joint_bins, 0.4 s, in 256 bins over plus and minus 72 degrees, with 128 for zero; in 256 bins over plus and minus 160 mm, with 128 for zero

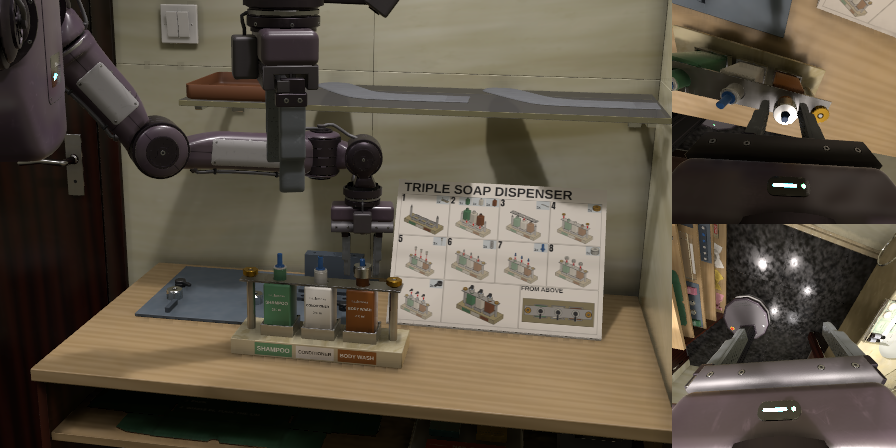R joints 0 135 -5 104 -72 42 109, 390 -470 538, 0 0 -100, 0 -100 0, 110. L joints 34 6 9 54 -20 -88 -91, 609 302 169, 0 -1 -100, 98 -18 0, 41. Torso joints 927. Base. Camera 303 -1305 721, 15 95 -28, 99 -16 1

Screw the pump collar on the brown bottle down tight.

128 128 128 128 128 128 128 255 127 126 127 130 146 127 151 96 128 128 128 128
